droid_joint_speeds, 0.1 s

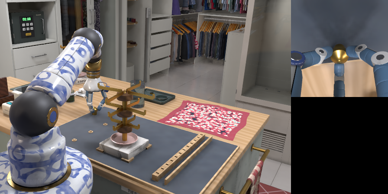R joints -16 63 29 57 -27 66 -99, 597 304 43, 0 1 -100, -78 62 0, 24, tips 0 -21 146, 18 10 146, -17 9 147. Torso joints 592. Base. Camera -376 -604 572, 79 51 -34, 55 -83 3

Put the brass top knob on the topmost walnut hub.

[0.02, -0.14, 0.03, -0.02, 0.04, 0.15, -0.03, 0.93, 0.000, 0.000, 0.000, 0.000, 0.000, 0.000, 0.000, 0.000, 0.000, 0.000, 0.000, 0.000, 0.00]
